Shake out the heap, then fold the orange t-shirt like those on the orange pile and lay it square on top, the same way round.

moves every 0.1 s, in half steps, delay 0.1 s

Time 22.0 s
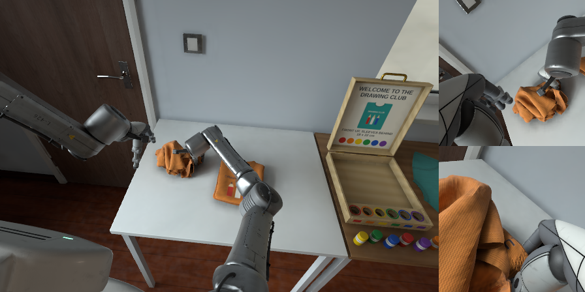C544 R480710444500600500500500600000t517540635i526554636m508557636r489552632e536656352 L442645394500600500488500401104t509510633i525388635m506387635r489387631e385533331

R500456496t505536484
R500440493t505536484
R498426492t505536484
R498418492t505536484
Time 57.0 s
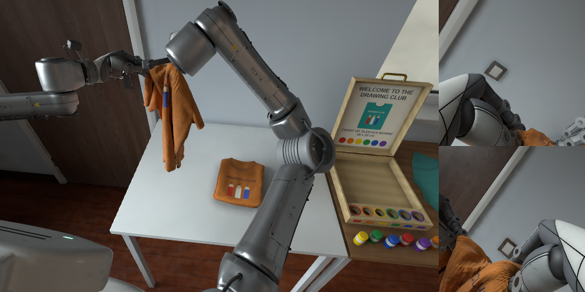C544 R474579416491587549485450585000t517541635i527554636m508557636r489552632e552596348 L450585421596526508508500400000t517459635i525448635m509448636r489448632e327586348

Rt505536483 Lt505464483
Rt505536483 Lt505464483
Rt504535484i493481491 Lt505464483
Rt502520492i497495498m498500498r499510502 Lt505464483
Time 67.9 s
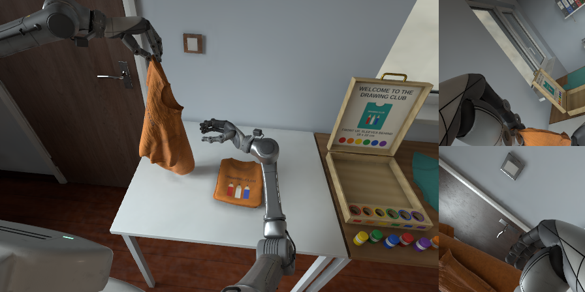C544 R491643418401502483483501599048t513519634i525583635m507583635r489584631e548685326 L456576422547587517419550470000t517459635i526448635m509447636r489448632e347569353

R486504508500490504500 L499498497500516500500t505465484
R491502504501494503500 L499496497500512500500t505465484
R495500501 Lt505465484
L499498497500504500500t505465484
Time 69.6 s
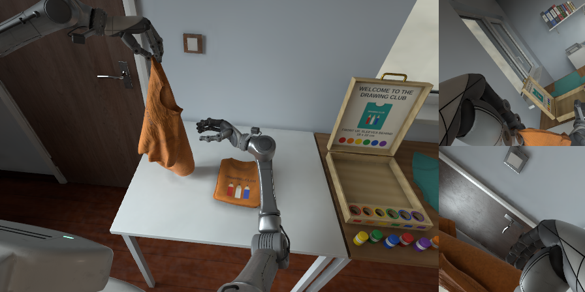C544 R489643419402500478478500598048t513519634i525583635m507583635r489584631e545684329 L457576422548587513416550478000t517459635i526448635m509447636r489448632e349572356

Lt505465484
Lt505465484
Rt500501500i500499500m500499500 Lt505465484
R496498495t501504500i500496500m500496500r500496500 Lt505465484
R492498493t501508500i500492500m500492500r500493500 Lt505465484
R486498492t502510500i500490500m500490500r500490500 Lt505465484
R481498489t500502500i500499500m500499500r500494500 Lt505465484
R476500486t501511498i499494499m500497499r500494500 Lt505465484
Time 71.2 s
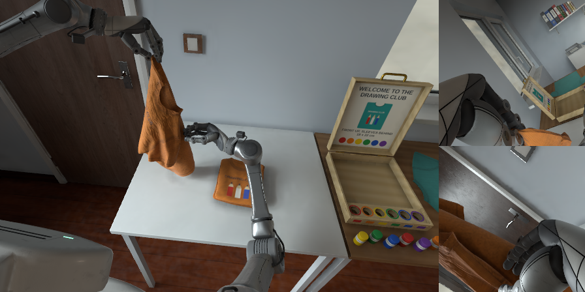C544 R475644414402500478478500598023t516532634i525571635m506572635r489572631e542689326 L457576422548587513416550478000t517459635i526448635m509447636r489448632e349572356

R469498489m500499500 Lt505465484
R471498490 Lt505465484
R475498492 Lt505465484
R481498493 Lt505465484
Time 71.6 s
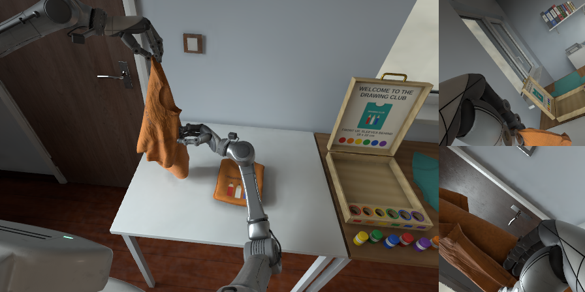C544 R468644412402500478478500598025t515530634i525571635m506571635r489572631e540690326 L457576422548587513416550478000t517459635i526448635m509447636r489448632e349572356

R485498494 Lt505465484
Lt505465484
Lt505465484
Lt505465484
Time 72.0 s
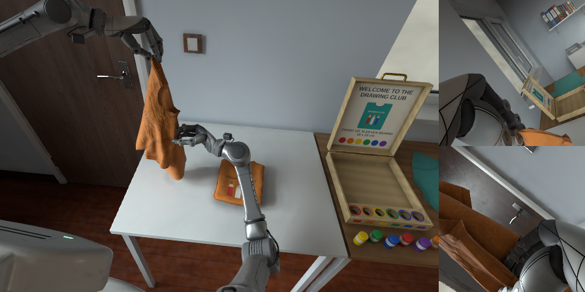C544 R466644411402500478478500598025t515530634i525571635m506571635r489572631e539690326 L456576422548587513416550478000t517459635i526448635m509447636r489448632e349572356

Lt505465484
Lt505465484
Lt505465484
Lt505465484
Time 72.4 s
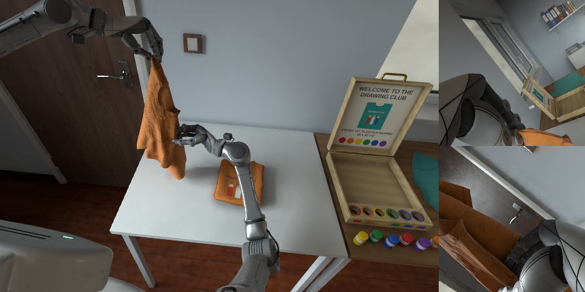C544 R466644411402500478478500598025t515530634i525571635m506571635r489572631e539690326 L457576422548587513416550478000t517459635i526448635m509447636r489448632e349572356

Lt505465484
Lt505465484
Lt505465484
Lt505465484
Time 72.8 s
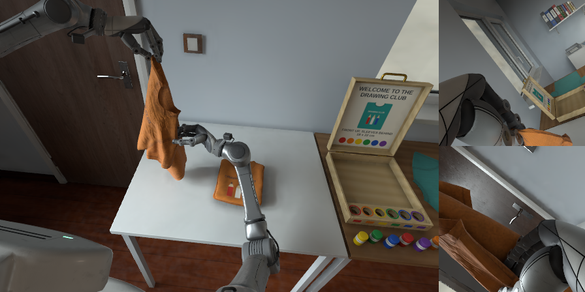C544 R466644411402500478478500598025t515530634i525571635m506571635r489572631e539690326 L456576422548587513416550478000t517459635i526448635m509447636r489448632e349572356

Lt505465484
R499498497 Lt505465484
Lt505465484
Lt505465484
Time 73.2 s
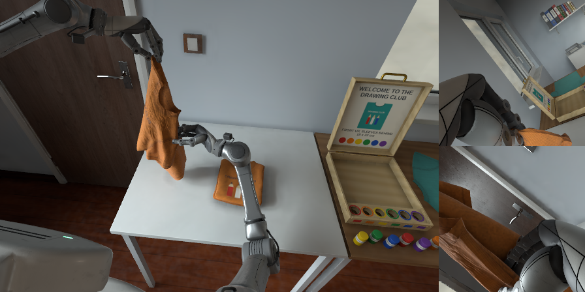C544 R466644411402500478478500598025t515530634i525571635m506571635r489572631e539690326 L456576422548587513416550478000t517459635i526448635m509447636r489448632e349572356

Lt505465484
Lt505465484
Lt505465484
Lt505465484
Lt505465484
Lt505465484
Lt505465484
Rt500502500i500498500m500498500r500498500 Lt505465484
Rt501504500i500495500m500495500r500495500 Lt505465484
Ri500495500 Lt505465484
Rt501504500i500495500m500495500r500495500 Lt505465484
Rt501503500i500495500m500495500r500495500 Lt505465484
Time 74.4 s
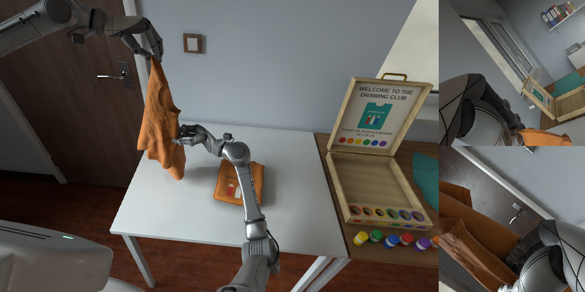C544 R466644411402500478478500598018t516533634i525567636m506567635r489568631e539690326 L456576422548587513416550478000t517459635i526448635m509447636r489448632e349572356

Rt501503500i500495500m500495500r500495500 Lt505465484
Rt501503500i500494500m500495500r500495500 Lt505465484
Rt501503500i500494500m500495500r500495500 Lt505465484
Rt501503501i500494500m500495500r500495500 Lt505465484
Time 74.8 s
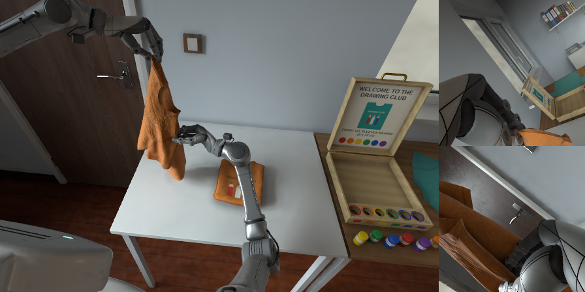C544 R466644411402500478478500598008t516537634i525561636m506561635r489562631e539690326 L456576422548587513416550478000t517459635i526448635m509447636r489448632e349572356

Rt501503501i500494500m500495500r500495500 Lt505465484
Rt501504500i500494499m500495500r500495500 Lt505465484
Rt501506500i500495499m500495500r500495500 Lt505465484
Rt501507499m500495499r500495500 Lt505465484
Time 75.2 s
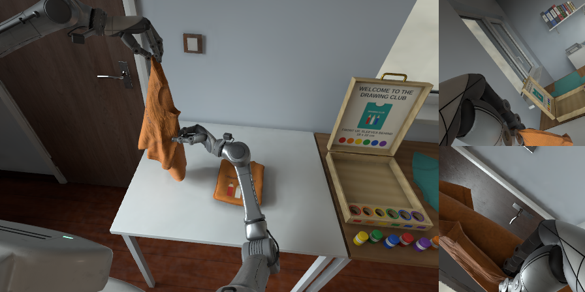C544 R466644411402500478478500598000t517539635i525555636m506556636r489556631e539690326 L456576422548587513416550478000t517459635i526448635m509447636r489448632e349572356

Rt501505499i499497499m500498499 Lt505465484
Rt502518494i497490496m499493497 Lt505465484
Rt504530488i495484493m499490495 Lt505465484
Rt505536483i494481491m499487493 Lt505465484
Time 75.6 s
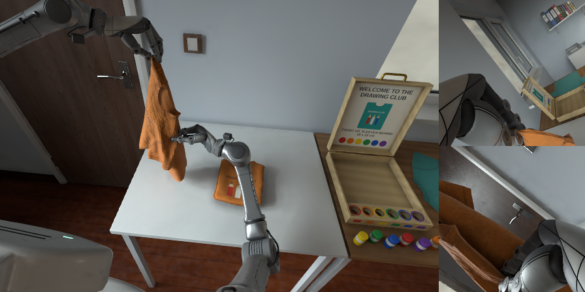C544 R466644411402500478478500598000t517540636i525553635m507555637r489551631e539690326 L456576422548587513416550478000t517459635i526448635m509447636r489448632e349572356

Rt505536484 Lt505465484
Rt505536483i493484492 Lt505465484
Rt505535484m497488494 Lt505465484
Rt505535484 Lt505465484
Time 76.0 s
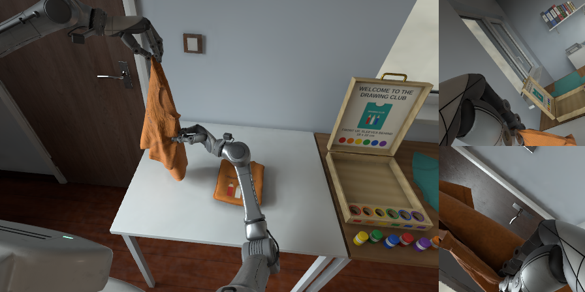C544 R466644411402500478478500598000t517541635i526552635m509554636r489551631e539690326 L456576422548587513416550478000t517459635i526448635m509447636r489448632e349572356

Rt504535484 Lt505465484
Rt504535484i494482491 Lt505465484
Rt504534484 Lt505465484
Rt504534484 Lt505465484
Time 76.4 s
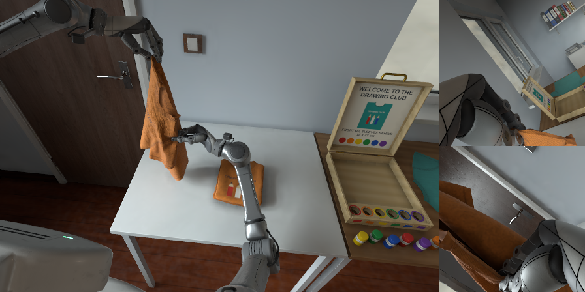C544 R466644411402500478478500598000t517542635i525553635m506554637r489551631e539690326 L457576422548587513416550478000t517459635i526448635m509447636r489448632e349572356

Rt504534484 Lt505465484
Rt504534484 Lt505465484
Rt504534484 Lt505465484
Rt504534484 Lt505465484
Rt504534484 Lt505465484
R501498498t504534484 Lt505465484
R508494498501502498500t504534484 L495498497500496500500t505465484
R516490500502504492500t504534484 L490498497500492500500t505465484
R525482501502508485500t504534484 L487498495500486500500t505465484
